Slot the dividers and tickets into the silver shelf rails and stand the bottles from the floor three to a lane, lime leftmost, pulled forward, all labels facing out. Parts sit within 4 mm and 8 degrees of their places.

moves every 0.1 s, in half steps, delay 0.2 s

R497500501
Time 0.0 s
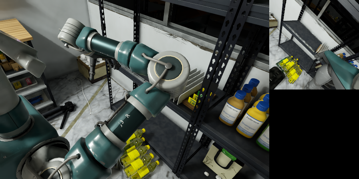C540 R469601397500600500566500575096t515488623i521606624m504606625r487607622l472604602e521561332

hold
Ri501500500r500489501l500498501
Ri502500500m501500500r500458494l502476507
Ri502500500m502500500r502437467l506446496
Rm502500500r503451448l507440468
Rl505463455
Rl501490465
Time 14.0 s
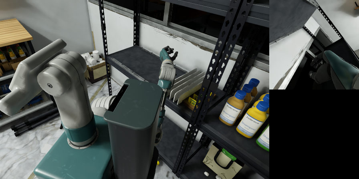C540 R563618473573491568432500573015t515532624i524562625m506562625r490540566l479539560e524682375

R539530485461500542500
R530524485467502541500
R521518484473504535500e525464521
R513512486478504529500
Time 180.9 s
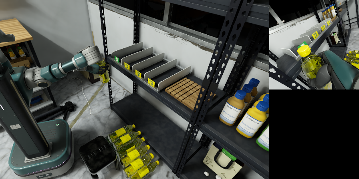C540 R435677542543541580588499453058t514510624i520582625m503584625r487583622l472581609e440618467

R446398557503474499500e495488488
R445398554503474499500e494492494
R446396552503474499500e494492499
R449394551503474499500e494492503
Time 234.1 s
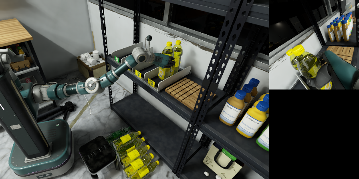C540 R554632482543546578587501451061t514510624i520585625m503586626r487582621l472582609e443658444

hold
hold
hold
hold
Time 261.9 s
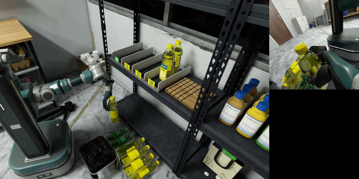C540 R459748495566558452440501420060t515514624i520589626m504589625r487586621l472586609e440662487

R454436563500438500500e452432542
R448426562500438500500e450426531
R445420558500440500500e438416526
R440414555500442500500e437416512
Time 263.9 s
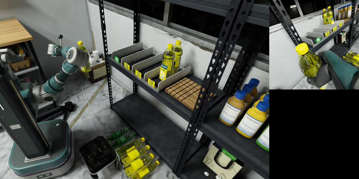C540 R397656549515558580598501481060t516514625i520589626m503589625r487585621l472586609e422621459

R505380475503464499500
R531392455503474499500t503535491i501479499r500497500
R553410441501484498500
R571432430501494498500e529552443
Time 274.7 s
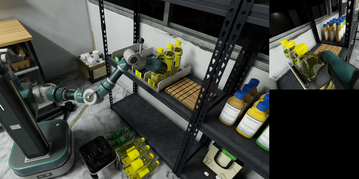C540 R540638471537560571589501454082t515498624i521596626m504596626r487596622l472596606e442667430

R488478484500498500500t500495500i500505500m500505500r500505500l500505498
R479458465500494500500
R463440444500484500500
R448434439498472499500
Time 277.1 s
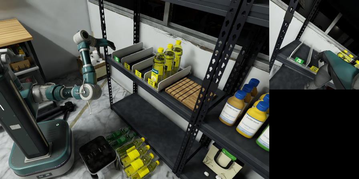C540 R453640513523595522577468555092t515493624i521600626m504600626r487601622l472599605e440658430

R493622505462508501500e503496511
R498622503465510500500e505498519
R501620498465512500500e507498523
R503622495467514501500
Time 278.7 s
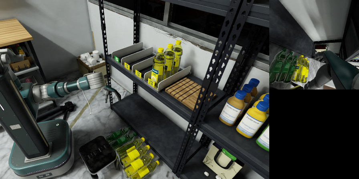C540 R461743496508578438599500513092t515493624i521600626m504600626r487601622l472599605e444657456

R551578425511546469500e506532529
R554574420515548467500e504534528
R553572417516548465500e503538530
R552572419515546467500
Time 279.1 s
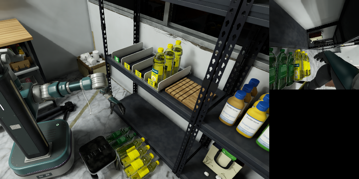C540 R473765479503580440594478475092t515493624i521600626m504600626r487601622l472599605e446666464

R548574422514542469500
R548576422512538472500
R542574427510534476500
R537570433509528477500
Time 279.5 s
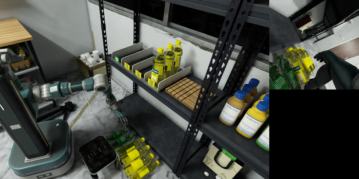C540 R484782461504585448573462443092t515493624i521600626m504600626r487601622l472599605e446676473

R528564444507520483500
R519556456505514491500
R511542469503508495500
R505528480
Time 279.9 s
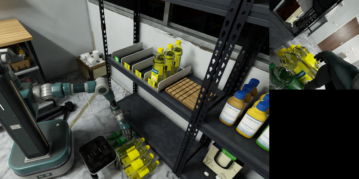C540 R491797448507587452555457429092t515493624i521600626m504600626r487601622l472599605e444691481

R502516489499502497500
R499508495
R499502497500500500500
hold
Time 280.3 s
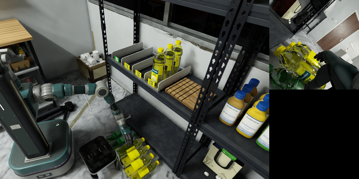C540 R493803444507588452551456427092t515493624i521600626m504600626r487601622l472599605e443696482

hold
hold
R500514493499502502500
R501528487t500504500i500498500m500498500r500497500l500498501
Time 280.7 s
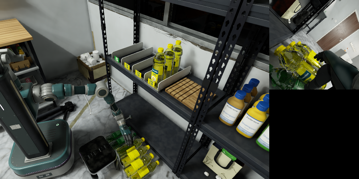C540 R493803443507588452552456427092t515493624i521600626m504600626r487601622l472599605e443696482

R501538482500502500500i500495500m500496500r500496500
R502536480500502500500t500504501i500498500m500499500
R500530484t500514502i500493501m500496500
R500522488t500503500i500497500m500496500r500496500l500498501
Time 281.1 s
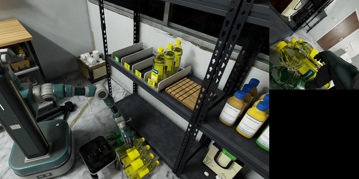C540 R493811440505588452551456426085t515497625i521596626m504598626r487597621l473597606e440706483

R500512493t500506499i500496500m500491500r500491500l500493503
Rt500504499i500503500m500498500r500488500l500489503
Rt500508500i500504500m500502500r500501500l500489502
Rt500510500l500495500
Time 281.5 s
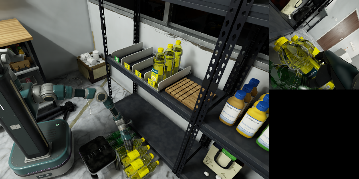C540 R494813438505587451551456426073t515506625i521594626m504593626r487593621l473590609e439709483

Rt500511500i500493501m500496500r501498500l500506499
Rt501524497i500484501m500490500r501495501
Rt502535492i499478500m500485499r501493501
Ri499481500m500487499r500493501
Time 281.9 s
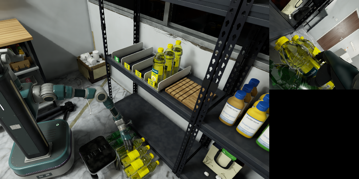C540 R493814438505587452551456426068t515511625i521594626m504595626r487595621l473591609e439710483

Rt503536490i499480499m501486498l500498501
R500494500m501486499
R503476502t502535491
R509450508l500498501
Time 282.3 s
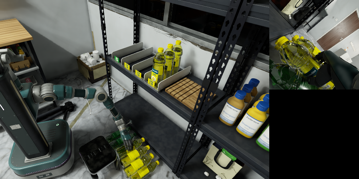C540 R493814438505587452551456426064t516513624i521592626m504593625r487594622l473590609e439710483

R519418511
R522394518500502496500
R518392533505502484500
R511402548509504468500
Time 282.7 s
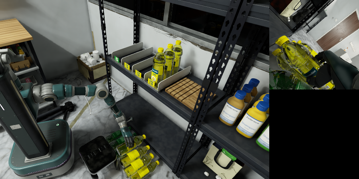C540 R496800441506588452550456426064t517512625i521591626m504591625r487592622l473587610e443695481

R499428557512506456500
R488448560515508446500t500537491i500482500
R477462559517508443500
R472464551518508441500
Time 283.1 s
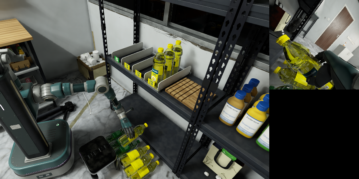C540 R497785453530586459533450420064t517512625i521591626m504591626r487592622l473587610e446681476

R461464535519508444500
R446462517518510446500
R436456495519512448500
R426454480518514453500e503494490
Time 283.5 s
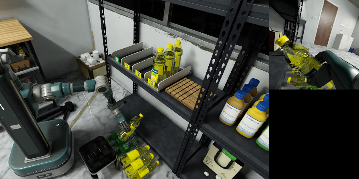C540 R492778461559574466510452413064t515512625i521590626m504591626r487592622l473587610e445680476

R417452463516514456500e504490481
R410452452516514461500
R407450441515514462500
R406450436514514464500
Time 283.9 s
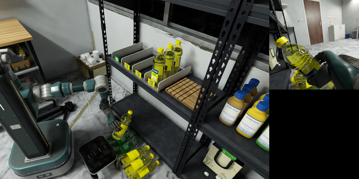C540 R474767455579552468485467407064t513512625i521590626m504592626r487593622l473587610e446677472

R405452433516516465500
R406456431515516467500t506538491i500483500
R410466436513514470500
R419476441512512472500
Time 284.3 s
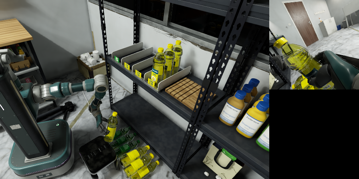C540 R454757441587535465469484406064t512512625i521590626m504592626r487593622l473587610e446674471

R432488451511510477500
R444500460508508482500
R462514473504506489500t507537491r500495500
R479520485501504494500
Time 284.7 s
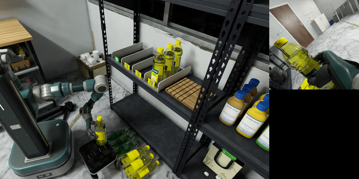C540 R439755431590523462461498408064t513512625i521591626m504592626r487594622l473587610e446680475

R491512492
hold
R498496499500502500500
Rt507537491m500487499
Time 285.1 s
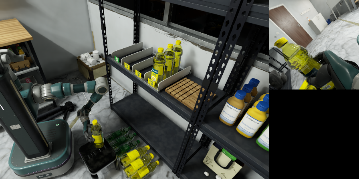C540 R436758429590520460460500409064t513512625i520591626m503592626r487593622l473587610e445684477

R499498502
R501502505
R501508510499500497500
R501512510
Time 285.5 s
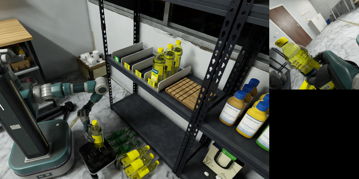C540 R436758429589521460459500409064t514512625i520591626m503592626r487593621l473587610e445684477

R502514508
R501514505
R499510502
R498506499
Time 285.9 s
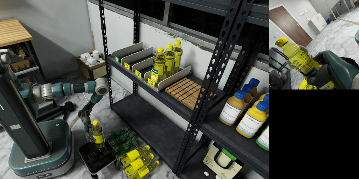C540 R437762431589520460459500409064t514512625i520591626m503592626r486593621l473587610e445687479

R498506499t505528494i500486500m501491499r500496500
Rt502510499i500495500m500497500r500499500
Rt500499500i500501500m500501500r500501500
Ri500501500m500501500r500502500
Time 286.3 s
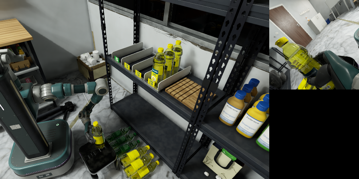C540 R437764431589520460459500409065t515511625i520591626m503592625r486593621l473587610e444689480

Rt501500500i500502500m500502500r500502500l500502499
Rt501500500i500502500m500502500r500503500l500503499
Rt501496499i500506500m500505500r500505500l499507498
Rt501487499i501507500m501509500r501507500l499510496
Rm501506500r501505500
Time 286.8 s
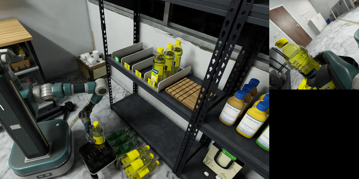C540 R437764431589519460459500409072t514508624i520595626m502595626r486597621l474587610e444689480

R500500500t500493501i501503500m501501500r501501500
R497500501t500495501i500505499m501502500r500502500l499506497
R486494504502504501500t500492500m501505500r500505500l499509496
R475486506502512504500t500493498i500503499
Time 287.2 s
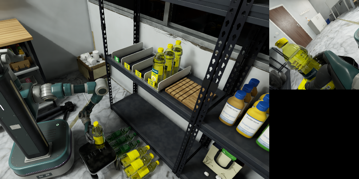C540 R437764431589520460459500409091t515496624i521602625m503601626r487602621l474593608e444689480

R478476510504522509500l499507497
R488470512506530513500l499505497
R499464513511538513500e511420437
R506462513513544514500
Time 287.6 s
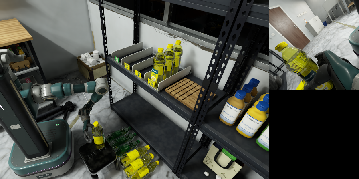C540 R433760432583525450448500414096t515488623i521606624m504607626r487607621l473602604e446681476

R512468512513548514500
R516476512512550512500
R516486509511548509500
R515494506510542506500e496476459
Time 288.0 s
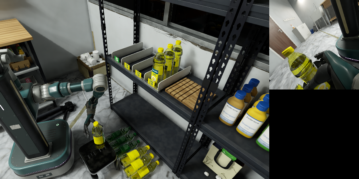C540 R433754434563537431426500433096t515488623i521606624m504607626r487607621l473602603e446667463

R513498501508532502500
R510498499506522501500
R504498498502510501500
hold
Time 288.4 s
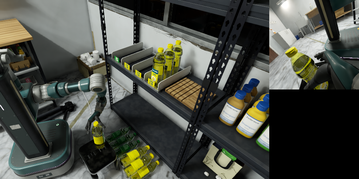C540 R436753435535546418408500461096t515488623i521606624m504607626r487607621l472602603e445660453

hold
R499500502500500500500
hold
R501500498t500506502i500497501m500497500r500497500l500497502
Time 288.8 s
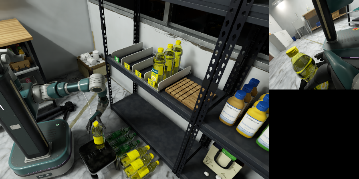C540 R436753434532547418407500464096t515488623i521606624m504607626r487607621l472602603e445660453

R506498490t500509502i500492501m500491500r500491500l500495503
R512498484i500491501m500490500r500495500
R512500484m500496500r500495500
R509502484t501504500i500495500m500495500r500493500l500497501
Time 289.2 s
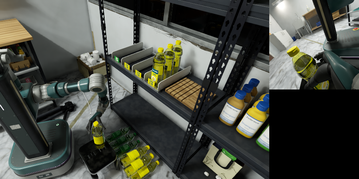C540 R437753433532547418407500464091t514494624i521599626m504600626r487601622l472599605e445660453

R506500490t500507500i500491500m500490500r500488500l500493503
Rt500494499i500488500m500489500r500488500l500489502
Ri500489500m500488500r500488500l499488501
Rt500501500i500499500m500500499r500496500l499499500
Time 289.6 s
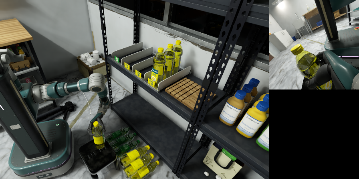C540 R439753430532547418407500464074t515501625i521590625m504591626r487591622l473591609e444659452

Rt501520501i500496500m500499499
Rt501534499i500489499m500496499r500502500l500504500
Rt502539495i499481499m500491499r500497500
Rt502532496m500491499r501494500
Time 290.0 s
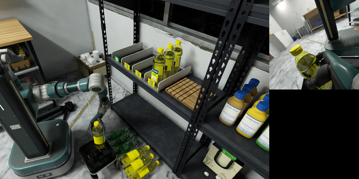C540 R439753430532547418407500464065t515508626i521587625m504588625r487585622l472587609e444659452

Rt502533493i499476497m500486498r501493500l500496500
Ri500475497m500485498l500495500
Rt502533493
R499494502m500487498r500494499
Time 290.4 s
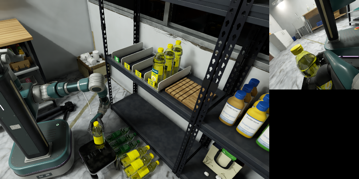C540 R439753430532547418407500464061t515510625i521586625m504587625r487584622l473584609e444659452

R499470502
R501440503498498499500e486462464
R511418513498488499500t506536493i500480497m501489498e481454461
R526412534500476500500e480456479
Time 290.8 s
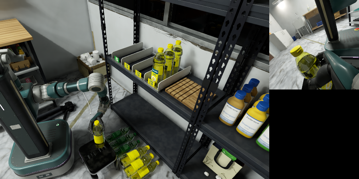C540 R439749431532547418407500463061t512509625i521584626m503585625r487582621l472582609e444657451

R545440558498460499500e489468526
R559476574499444497500e502496557
R565500580498436499500e506508566
R566504578500436500500e503512558
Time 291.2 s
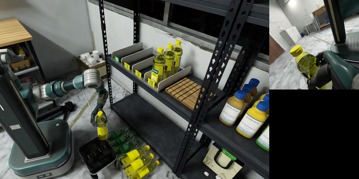C540 R447735440551547428418500443061t513509625i521584625m504585625r487582621l472582609e440648448

R565508575500436500500t507536493
R563508574501436498500
R554498578500436500500
R542484583500436500500
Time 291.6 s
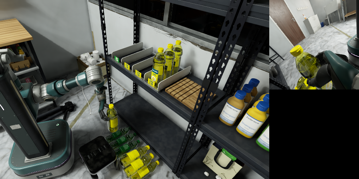C540 R463737458578547459454500411061t514509625i521584625m504585625r487582621l472582609e441649459

R525466589501436498500
R511450592501438498500e489476491
R495436592500442500500
R481426591502448501500
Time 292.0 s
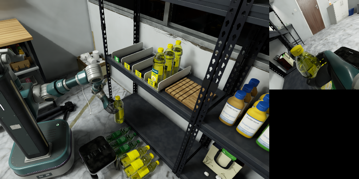C540 R472732481588547504505500400061t514509625i521584625m504585625r487582621l472582609e440646461

R468418586503452499500
R462416580501456498500
R457414574501462498500
R453414572501464498500
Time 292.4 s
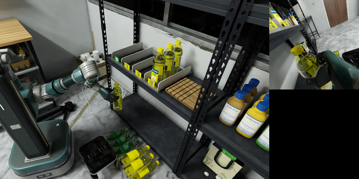C540 R466716501581547535540500408061t515509625i521584625m504585625r487582621l472582609e435637457

R450412570501466498500
R446410568500470500500
R444410564502472501500e494496475
R442410563503472499500e502504480
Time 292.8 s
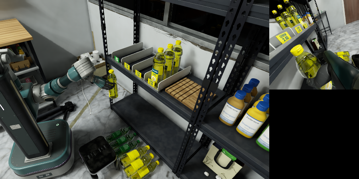C540 R457700515571547552559500419061t514509625i521584625m504585625r487582621l472582609e431631453

R441412561503472499500e496500491
R440410560501472498500e489490498
R438408559501474498500e490488506
R436406558503476499500e488486512
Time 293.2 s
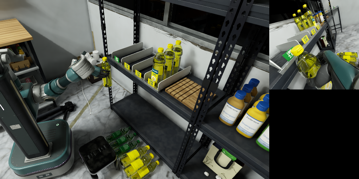C540 R443680531558547567576500435061t514509625i521584625m504585625r487582621l472582609e429630449

R437406556503476499500e487484514
R438404554503474499500e484480512
R440402551502474501500e482480510
R443398550502474501500e493492517
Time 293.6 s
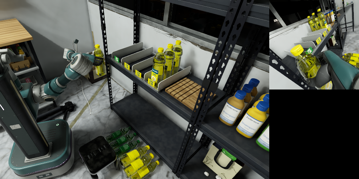C540 R429660545545547576586500449061t514509625i521584625m504585625r487582621l472582609e426625453

R446394545503474499500e501502522
R453392537503476499500
R464384525503476499500
R479378508503476499500e500500493
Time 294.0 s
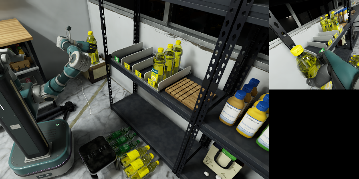C540 R419642554532548582593500464061t515509625i521584625m504585625r487582621l472582609e425624456

R509386477503482499500
R536404450503490499500
R560432426503498499500
R571458414503504499500
